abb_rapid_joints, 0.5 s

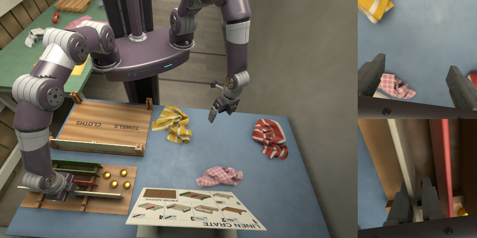R joints 41 71 21 52 0 36 -99, 436 -510 857, 0 0 -100, -85 52 0, 18. L joints 1 31 24 97 0 28 -1, 454 195 1022, 0 0 -100, 0 100 0, 94. Torso joints 846. Base. Camera 739 -214 1644, -47 30 -83, 46 89 6
T_ROB_R: MoveAbsJ [40.5,70.7,21.2,52.5,-0.1,35.8,-98.9], vmax, fine, tool0;
T_ROB_R: g_MoveTo 17.5;
T_ROB_L: MoveAbsJ [1.1,31.3,23.5,96.7,-0.1,28.5,-1.0], vmax, fine, tool0;
T_ROB_L: g_MoveTo 94.0;
Set_torso [845.8];
Set_base [0.0,0.0,0.0];

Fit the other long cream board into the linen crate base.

T_ROB_R: MoveAbsJ [40.7,60.3,22.2,59.2,-0.1,38.5,-99.3], vmax, fine, tool0;
T_ROB_R: g_MoveTo 0.0;
